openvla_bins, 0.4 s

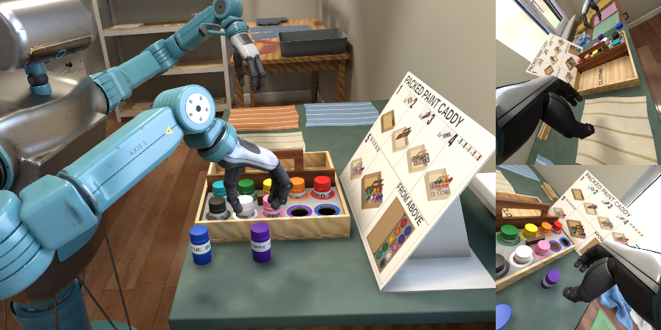R 13 64 745, 4 86 51, 95 -19 24, 47, tips 15 16 124, 21 78 125, 4 78 125. L 2 -227 1220, 7 90 43, -55 -32 77, 54, tips 15 -12 124, 22 -81 126, 4 -81 126. Base. Camera 518, -7 -90 -42

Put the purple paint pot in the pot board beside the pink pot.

133 156 165 128 139 134 126 128 128 128 128 128 128 128 128 128 128 128 128 128 128 128 143 128 128 128 128 128 128 128 128 128 128 128 128
